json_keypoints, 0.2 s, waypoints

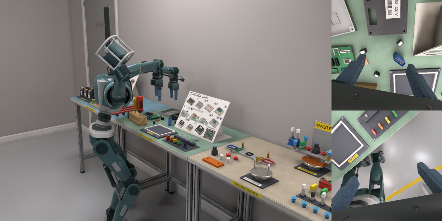R 301 -288 329, 0 0 -100, 0 -100 0, 110. L 504 153 203, 0 0 -100, 16 -99 0, 76. Base. Camera -81 -2453 880, 19 94 -28, 98 -20 0
{"right": {"points": [300.7, -287.9, 449.0, 300.7, -222.7, 329.1, 300.7, -352.7, 329.0]}, "left": {"points": [503.9, 153.1, 323.1, 511.3, 105.5, 203.2, 496.2, 200.4, 203.1]}, "base": [0.0, 0.0, 0.000]}

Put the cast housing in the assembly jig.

{"right": {"points": [300.8, -287.8, 449.0, 300.8, -222.7, 329.0, 300.8, -352.7, 329.0]}, "left": {"points": [522.5, 200.7, 285.5, 529.9, 171.3, 165.5, 514.9, 229.9, 165.5]}}
